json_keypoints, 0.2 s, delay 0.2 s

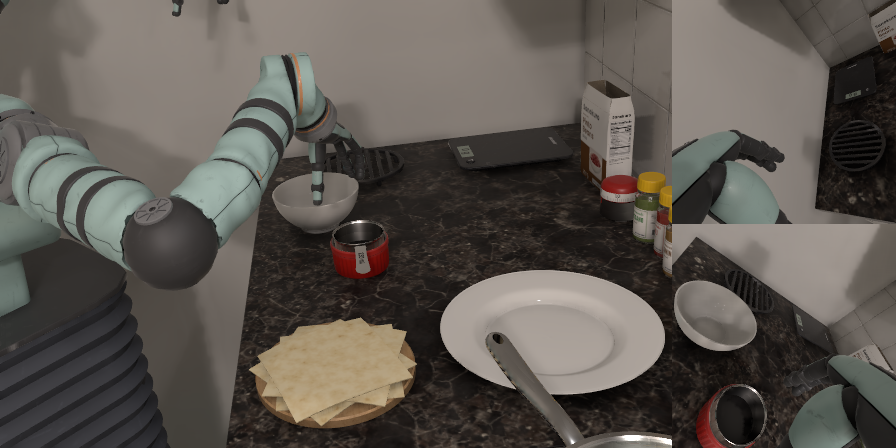R 366 -421 1069, 0 0 -100, 98 19 0, 81, tips 13 -10 103, 18 89 104, 3 90 105. L 454 -56 1291, 0 0 -100, -100 0 0, 81, tips 13 10 103, 18 -89 104, 3 -89 105. Camera -336 -1147 1499, 62 65 -44, 68 -72 -12
{"right": {"points": [366.6, -421.2, 1188.7, 316.6, -430.7, 1069.0, 415.4, -412.0, 1068.5], "thumb": [12.6, -10.4, 103.3], "index": [17.8, 89.0, 104.3], "middle": [3.4, 89.6, 105.3]}, "left": {"points": [454.5, -56.4, 1410.7, 404.1, -56.3, 1290.7, 504.7, -56.2, 1290.6], "thumb": [12.7, 10.3, 103.3], "index": [17.8, -89.0, 104.3], "middle": [3.4, -89.5, 105.3]}}

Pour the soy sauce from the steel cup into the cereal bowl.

{"right": {"points": [405.4, -411.8, 1138.6, 357.1, -424.8, 1018.5, 454.5, -399.6, 1018.7], "thumb": [12.6, -10.3, 103.3]}, "left": {"points": [454.9, -56.4, 1411.0, 404.5, -56.4, 1291.1, 505.1, -56.3, 1291.0]}}
